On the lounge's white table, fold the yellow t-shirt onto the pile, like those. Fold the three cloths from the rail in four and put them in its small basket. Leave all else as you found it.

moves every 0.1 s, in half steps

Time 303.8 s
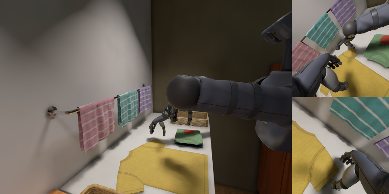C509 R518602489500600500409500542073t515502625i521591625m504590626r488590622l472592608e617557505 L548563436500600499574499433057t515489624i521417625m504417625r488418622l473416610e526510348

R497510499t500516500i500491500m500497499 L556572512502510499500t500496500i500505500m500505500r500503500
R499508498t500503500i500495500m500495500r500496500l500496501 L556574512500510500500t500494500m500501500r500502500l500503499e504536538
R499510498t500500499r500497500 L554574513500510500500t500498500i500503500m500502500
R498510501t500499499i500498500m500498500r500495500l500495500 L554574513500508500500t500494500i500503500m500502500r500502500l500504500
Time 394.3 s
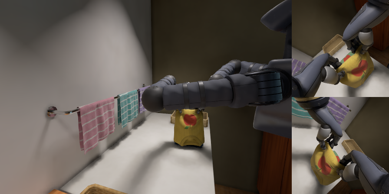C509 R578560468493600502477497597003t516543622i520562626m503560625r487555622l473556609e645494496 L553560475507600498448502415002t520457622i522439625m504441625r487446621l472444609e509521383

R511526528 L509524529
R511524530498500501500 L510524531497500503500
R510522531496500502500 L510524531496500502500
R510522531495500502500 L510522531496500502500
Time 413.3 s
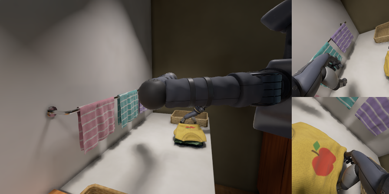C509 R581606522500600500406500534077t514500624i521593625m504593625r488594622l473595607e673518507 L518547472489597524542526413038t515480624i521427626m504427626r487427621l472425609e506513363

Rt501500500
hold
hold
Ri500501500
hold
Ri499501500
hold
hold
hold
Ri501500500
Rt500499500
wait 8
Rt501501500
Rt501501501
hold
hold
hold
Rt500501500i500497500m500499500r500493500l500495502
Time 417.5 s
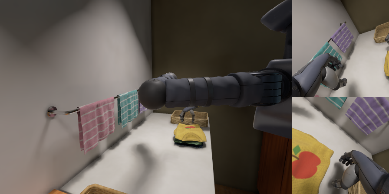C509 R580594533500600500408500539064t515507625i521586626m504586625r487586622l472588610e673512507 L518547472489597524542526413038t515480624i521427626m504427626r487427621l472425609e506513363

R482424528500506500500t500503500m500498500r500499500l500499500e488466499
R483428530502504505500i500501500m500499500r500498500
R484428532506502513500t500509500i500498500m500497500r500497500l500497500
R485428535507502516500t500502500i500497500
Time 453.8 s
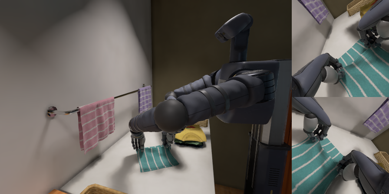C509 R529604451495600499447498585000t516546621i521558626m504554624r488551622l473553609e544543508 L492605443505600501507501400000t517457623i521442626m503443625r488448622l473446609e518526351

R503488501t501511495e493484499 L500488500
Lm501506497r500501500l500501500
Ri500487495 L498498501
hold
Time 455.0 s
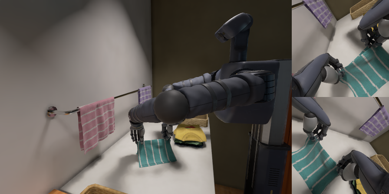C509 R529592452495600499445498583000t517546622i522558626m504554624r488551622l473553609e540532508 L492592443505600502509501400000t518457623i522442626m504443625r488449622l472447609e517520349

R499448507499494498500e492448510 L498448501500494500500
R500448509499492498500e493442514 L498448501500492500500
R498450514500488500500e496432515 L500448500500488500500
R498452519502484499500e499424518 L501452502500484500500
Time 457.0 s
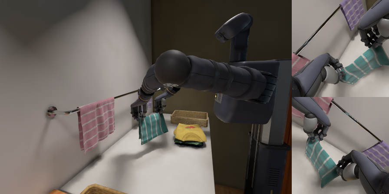C509 R521561475496600496410498544000t517546621i522558626m504554624r488551622l473553609e558494544 L494561449503600504559501419000t517457623i522442626m504443625r488449622l472447609e518494350

hold
hold
hold
hold
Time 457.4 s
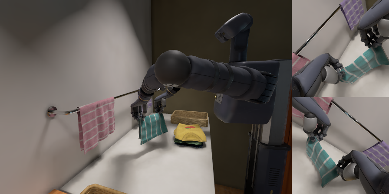C509 R521561475496600496410498544000t517546621i522558626m504554624r488551622l473553609e558494543 L494561449503600504558501419000t517457623i522442626m504443625r488449622l472447609e518494350

hold
hold
hold
B500500496
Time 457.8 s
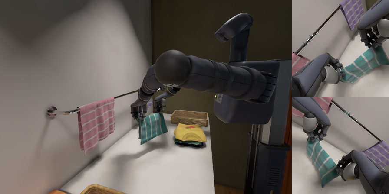C509 R521561475496600496410498544000t517546621i522558626m504554624r488551622l473553609e558494543 L494561449503600504558501419000t517457623i522442626m504443625r488449622l472447609e518494350

B500500487
B500500476
R502500504 L502500504 B500500466
R502500505 B500500456
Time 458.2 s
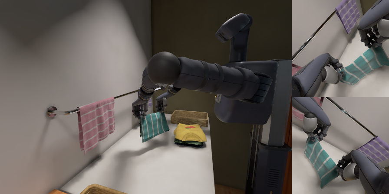C509 R525561483496600497414498551000t517546621i522558626m504554624r488551622l473553609e565494547 L496561459504600504552501415000t517457623i522442626m504443625r488449622l472447609e514494356

B500500448
B500500440
R503500501 B500500434
L501498502 B500500428
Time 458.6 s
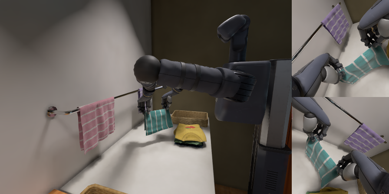C509 R536561500495600497425498566000t517546621i522558626m504554624r488551622l473553609e587494556 L503561482504600503536501407000t517457623i522442626m504443625r488449622l472447609e503494376

B500500424
B500500420
B500500418
B500500418
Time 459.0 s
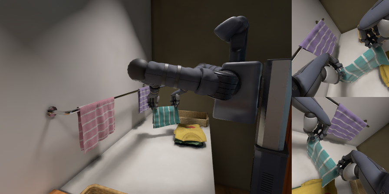C509 R556561519495600498442498582000t517546621i522558626m504554624r488551622l473553609e617494561 L519561509505600502512501401000t518457623i522442626m504443625r488449622l472447609e494494406

B500500419
B500500421
B500500424
B500500429
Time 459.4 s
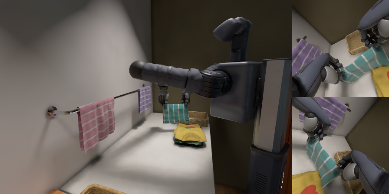C509 R581561533494600500465498594000t517546621i522558626m504554624r488551622l473553609e655494557 L543561533505600500487501401000t518457623i522442626m504443625r488449622l472447609e492494444

L499500498m500506498 B500500435
B500500442
B500500450
B500500459
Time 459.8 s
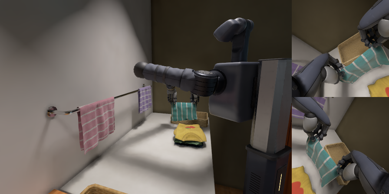C509 R595561538494600501479498598000t517546621i522558626m504554624r488551622l473553609e670494552 L558561543505600500473501404000t518457623i522442626m504444626r488449622l472447609e495494460

L497500499 B500500468
B500500478
R497500499 L497500497 B500500488
L495500498
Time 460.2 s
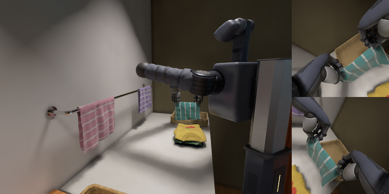C509 R602561539494600501484498599000t517546621i522558626m504554624r488551622l473553609e679494548 L565561546505600499467501405000t518457623i522442626m504444626r488449622l472447609e497494469

hold
R499498498
L500498500
hold
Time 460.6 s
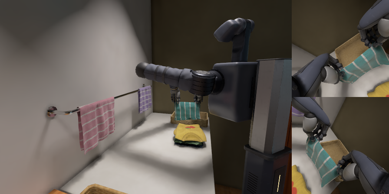C509 R601561539495600501484498599000t517546621i522558626m504554624r488551622l473553609e678494548 L564561546505600499468501405000t518457623i522442626m504444626r488449622l472447609e497494469

hold
hold
hold
R500500500
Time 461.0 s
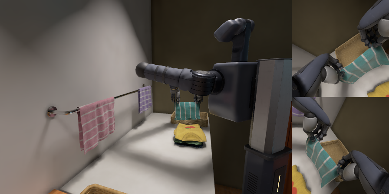C509 R601561539495600501484498599000t517546621i522558626m504554624r488551622l473553609e678494548 L564561546505600499468501405000t518457623i522442626m504444626r488449622l472447609e497494469

R497500499 L497500497 B500500498
R495500498500498500500 L494500496500498500500 B500500495
R495500498 L492500497 B500500492
R493500499500498500500 L492500497500498500500 B500500489
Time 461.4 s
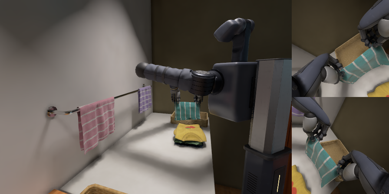C509 R602561539495600501485498599000t517546621i522558626m504554624r488551622l473553609e679494548 L564561547505600499467501406000t518457623i522442626m504444626r488449622l472447609e497494469

R490500498500498500500 L490500493500498500500 B500500487
R488500497500496500500 L485500491500496500500 B500500484
R483498497500494500500 L481498491500496500500 B500500482
R479498497500494500500 L478498490500494500500 B500500480
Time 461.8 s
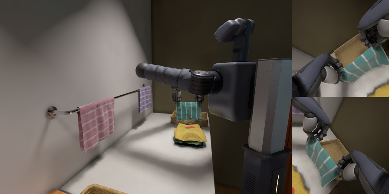C509 R604561540495600501486498599000t517546621i522558626m504554624r488551622l473553609e682494546 L567561548505600499465501406000t518457623i522442626m504444626r488449622l472447609e497495472

R476500496500494500500 L475500487500494500500 B500500479
R473500495500494500500 L469500485500492500500 B500500478
R471500494500492500500 L467500484500492500500 B500500477
R469500494500492500500 L467500484500492500500 B500500476
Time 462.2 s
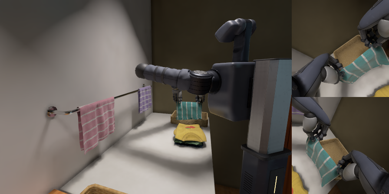C509 R605561540495600501488498599000t517546621i522558626m504554624r488551622l473553609e684495542 L568561548506600499464501407000t518457623i522442626m504444626r488449622l472447609e496496475

R469500494500492500500 L466500483500492500500 B500500477
R469498494500492500500e473494503 L464498483500492500500e481496469 B500500477
R466498493500490500500e473494503 L464498483500492500500 B500500478
R466500493500490500500e473498503 L464500483500492500500 B500500479
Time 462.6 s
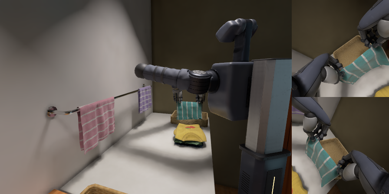C509 R605561540495600501488498599000t517546621i522558626m504554624r488551622l473553609e686494539 L569561549506600500464502407000t518457623i522442626m504444626r488449622l472447609e495495477

R469500494501492502500e475500503 L464502483498492501500 B500500481
R472500495501492502500 L467500484498492501500 B500500483
R472498497500492500500 L470498487501492502500 B500500485
R476500496500494500500 L473498488501492502500 B500500488
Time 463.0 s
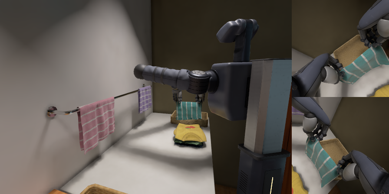C509 R605561540495600501487498599000t517546621i522558626m504554624r488551622l473553609e686494536 L568561548505600500465501406000t518457623i522442626m504444626r488449622l472447609e494497478

R478500495500494500500 L475500489500494500500 B500500491
R480500496 L480500489500496500500 B500500493
R486500498500496500500 L483500492500496500500
R490500498 L487500495
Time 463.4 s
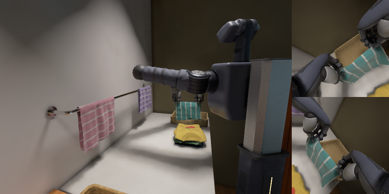C509 R602561539494600501485498599000t517546621i522558626m504554624r488551622l473553609e685495536 L565561547505600500466501406000t518457623i522442626m504444626r488449622l472447609e492498476

R492500497500498500500 L489500496500498500500
R495500498500498500500 L491500495500498500500
R497500499
hold
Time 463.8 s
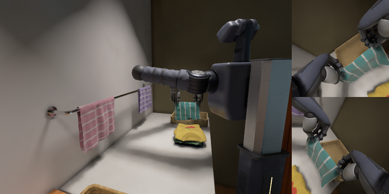C509 R601561539494600501484498599000t517546621i522558626m504554624r488551622l473553609e684495536 L564561546505600500467502406000t518457623i522442626m504444626r488449622l472447609e491498474

hold
hold
R500500500
hold
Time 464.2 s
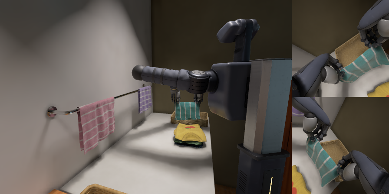C509 R601561539494600501484498599000t517546621i522558626m504554624r488551622l473553609e684495536 L564561547505600500467501406000t518457623i522442626m504444626r488449622l472447609e491498474

hold
hold
hold
hold
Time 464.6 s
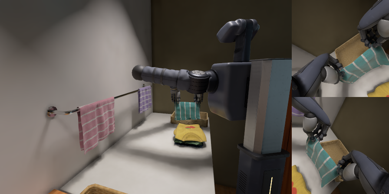C509 R601561539494600501484498599000t517546621i522558626m504554624r488551622l473553609e684495536 L564561547505600500467501406000t518457623i522442626m504444626r488449622l472447609e491498474

hold
hold
hold
hold
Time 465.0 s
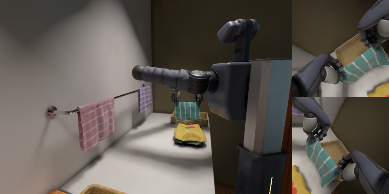C509 R601561539494600501484498599000t517546621i522558626m504554624r488551622l473553609e684495536 L564561547505600500467501406000t518457623i522442626m504444626r488449622l472447609e491498474

hold
hold
hold
hold
hold
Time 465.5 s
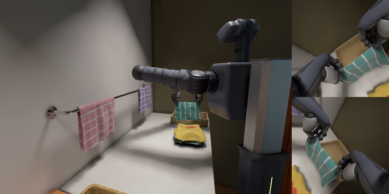C509 R601561539494600501484498599000t517546621i522558626m504554624r488551622l473553609e684495536 L564561547505600500467501406000t518457623i522442626m504444626r488449622l472447609e491498474

hold
hold
R502508499500502500500 L501508502500502500500
R502518499500504500500 L502518504500504500500
R502530499500508500500 L503530507500508500500
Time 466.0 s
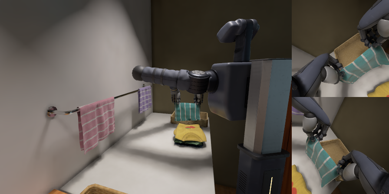C509 R601563539494600501487498599000t517546621i522558626m504554624r488551622l473553609e683496536 L565563547505600499465501406000t518457623i522442626m504444626r488449622l472447609e491499475

R503536501500510500500 L503536512500510500500
R503540501500510500500 L504540514500510500500
R503538503500510500500 L505538515500510500500
R505536502500512500500 L508536518500512500500
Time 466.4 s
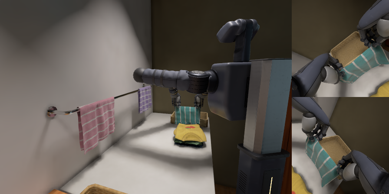C509 R602572539494600502494498600000t517546622i522558626m504554624r488551622l473553609e681501537 L566572550505600499458501409000t518457623i522442626m504444626r488449622l472447609e493502478

R504534505500512500500e486516502 L510532522500512500500
R505532506499512498500 L510530526500510500500
R507526510500510500500 L511528528500508500500e521504532
R511522519 L512522532500506500500
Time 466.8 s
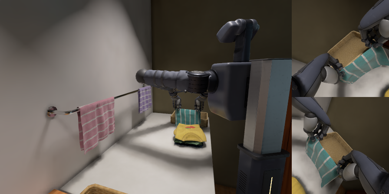C509 R603578542495600502502498600000t517546622i522558626m504554624r488551622l473553609e679506538 L568579557505600498451501413000t518457623i522442626m504444626r488449622l472447609e497504486

R513518529 L513516534
R515514533 L516512535
R517510536 L514510535
R517510536 L514510535
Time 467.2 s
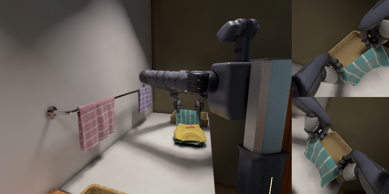C509 R606581549495600502502498600000t517546622i522558626m504554624r488551622l473553609e682507537 L571581563505600498451500413000t518457623i522442626m504444626r488449622l472447609e501505491

R517510538 L513510534
R517510538 L513508534
R517510538 L513510534
R517512536e510500498 L514512535
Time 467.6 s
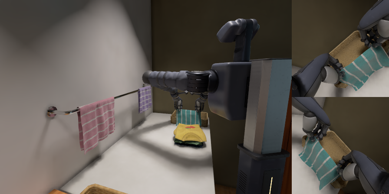C509 R609584558495600502502498600000t517546622i522558626m504554624r488551622l473553609e687508537 L574584572505600498451500413000t518457623i522442626m504444626r488449622l472447609e507508498

R517514536 L514514535
R516516535 L514516535e529506526
R516518535 L514518535
R516518535 L514518535
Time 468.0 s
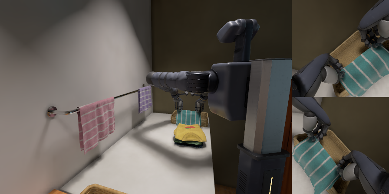C509 R612588565495600502502499600000t517546622i522558626m504554624r488551622l473553609e690510537 L577588579505600498451500413000t518457623i522442626m504444626r488449622l472447609e513510504

R516518535 L513518534
R516520535 L513520534
R515522533 L513522534
R513522534 L512524532
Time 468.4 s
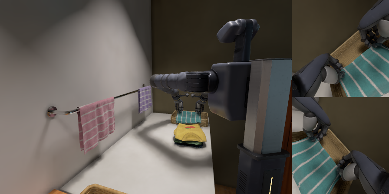C509 R615592572495600502502498600000t517546622i522558626m504554624r488551622l473553609e691512536 L580592586505600498451500413000t518457623i522442626m504444626r488449622l472447609e518514507

R514524531e502510499 L512524532
R513528529e500508500 L511526530
R512528527 L511528528
R511528528 L510530526e533522516
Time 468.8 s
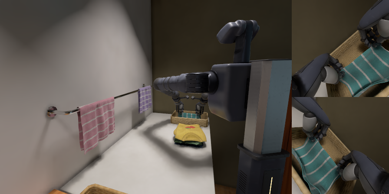C509 R617597578495600502502498600000t517546622i522558626m504554624r488551622l473553609e691515536 L582598592505600497451500413000t518457623i522442626m504444626r488449622l472447609e524520511

R511528528 L511526528e534520513
R512530527 L510530526
R512532525 L510532526
R512530527 L511530528
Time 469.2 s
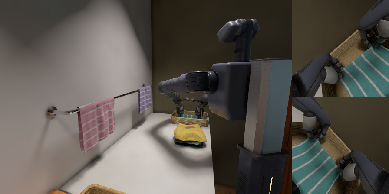C509 R620604584495600502502498600000t517546622i522558626m504554624r488551622l473553609e690518536 L584604598505600497451500413000t518457623i522442626m504444626r488449622l472447609e532526513

R512530525 L510530526
R511528524 L509528525
R509524520 L507524521
R507518516 L507518515
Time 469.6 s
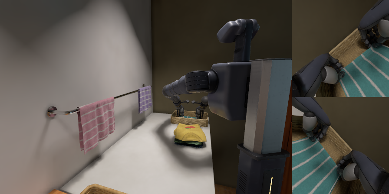C509 R621610589495600502502499600000t517546622i522558626m504554624r488551622l473553609e689522536 L586610603505600497451500413000t518457623i522442626m504444626r488449622l472447609e541533515

R505512511 L504512509
R502508505 L501506506
hold
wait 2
Rt500509496i498488496l500501500 Lt499487495i498512496
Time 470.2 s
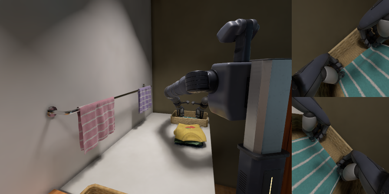C509 R622611590495600502502498600000t517546622i522558626m504554624r488551622l473553609e689524536 L586611604505600498451501413000t518457623i522442626m504444626r488449622l472447609e544535515

R500498500t499501500i499494498m500501500r500504500l500505500 L500498500t498496498i498506497m500502498r500496500l500496500
Rt499492502i499500499m500504501r500507500l500506500 L501496502t498506501i499500499m500497500r500493500l500494500
R502496499t499488503i500502500m500506501r500510500l500507500 Lt498509502i500498500m500496500r500491500l500493500
R503496501t499484503i499505500m500508501l500506500 Lt498513502i500494500m500493500r500492500l500491500
